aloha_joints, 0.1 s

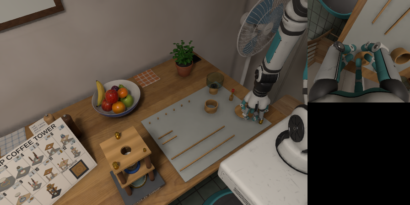R joints 36 35 134 2 11 -19, 345 -202 119, 0 1 -100, 95 -31 0, 32, tips 0 -24 147, 23 -7 147, 14 19 147, -14 19 147, -23 -8 147. Torso joints 778. Base. Camera -6 464 949, 62 -29 -73, -51 -85 -10
[0.623, 0.617, 2.335, 0.035, 0.195, -0.339, 0.20, 0.000, -0.024, 0.147, 0.023, -0.007, 0.147, 0.014, 0.019, 0.147, -0.014, 0.019, 0.147, -0.023, -0.008, 0.147, 0.778, 0.000, 0.000, 0.000]

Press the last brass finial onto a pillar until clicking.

[0.745, 0.702, 2.250, -0.004, 0.191, -0.422, 0.20, 0.000, -0.024, 0.147, 0.023, -0.008, 0.147, 0.014, 0.019, 0.147, -0.014, 0.018, 0.147, -0.023, -0.008, 0.147, 0.778, 0.000, 0.000, 0.000]
